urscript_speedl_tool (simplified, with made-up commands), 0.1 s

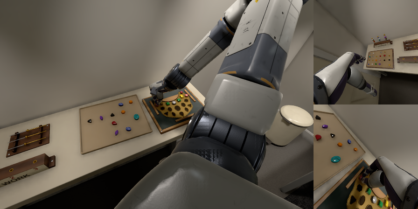R 1 516 519, 0 100 0, -65 0 76, 0, tips 15 38 124, 17 53 126, 6 44 74, -10 40 66, -21 39 60. L -579 191 -38, 0 100 0, 86 0 -51, 96, tips 15 12 123, 21 -106 124, 4 -106 125, -13 -107 122, -28 -104 102. Head -59 46. Camera 568, 0 72 70, 100 0 0

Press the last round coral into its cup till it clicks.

right: speedl(in_tool([0.000, 0.000, 0.015, 0.00, 0.00, 0.00]), a=5)
right: rq_move(255)
right: set_thumb([0.000, 0.016, 0.000])
right: set_index([0.000, 0.000, 0.000])
right: set_middle([0.000, 0.000, 0.000])
right: set_ring([0.000, 0.000, 0.000])
right: set_little([0.000, 0.000, 0.000])
left: speedl(in_tool([0.000, 0.000, 0.000, 0.00, 0.00, 0.00]), a=5)
left: rq_move(0)
left: set_thumb([0.000, 0.000, 0.000])
left: set_index([0.000, 0.000, 0.000])
left: set_middle([0.000, 0.000, 0.000])
left: set_ring([0.000, 0.000, 0.000])
left: set_little([0.000, 0.000, 0.000])
set_head([0.00, 0.00])
